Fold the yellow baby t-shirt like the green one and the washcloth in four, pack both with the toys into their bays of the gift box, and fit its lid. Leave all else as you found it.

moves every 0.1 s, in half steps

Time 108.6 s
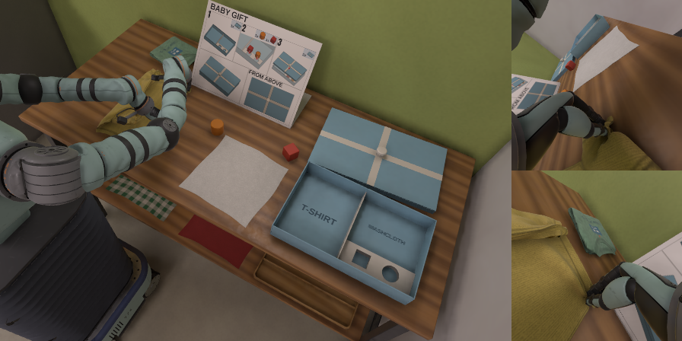C556 R451744498500600500518500598000t512534605i518542605m504541605e449692402 L440744442500600500401500516000t511467606i516456606m504458606e344704450

hold
R500502498
Lt504474490m502508496
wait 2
R500500498 L496498500
R498498500500502500500 L494494502
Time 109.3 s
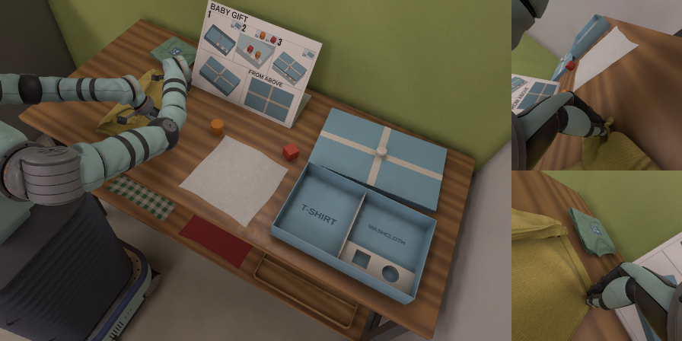C556 R451744498500600500518500598000t512534605i518542605m503541605e449692402 L440743442500600500401500516000t511467606i516456606m502459606e344704450

R498496500 L494490504
R496492500 L490486503
R494488500500502500500 L488482503
R492486500 L486478505
R492484500502502498500 L484474507
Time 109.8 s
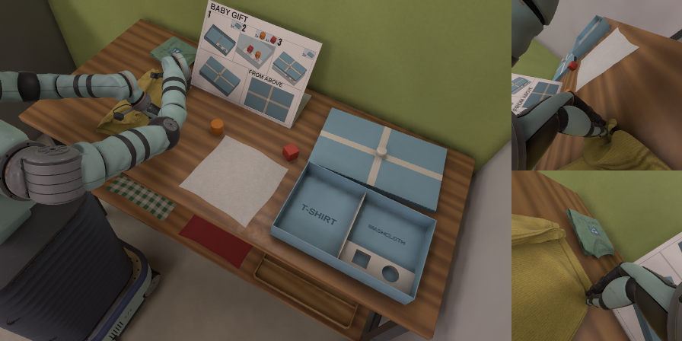C556 R451742499499600499520501598000t512534605i518542606m503541605e449692402 L437740444500600500401500516000t511467606i516456606m502459606e342703453

R490482501502504498500 L481474509
R490484503500506500500 L479474509
R488484503 L479474509
R488484503500504500500 L479474511
R488482503500506500500 L477474511
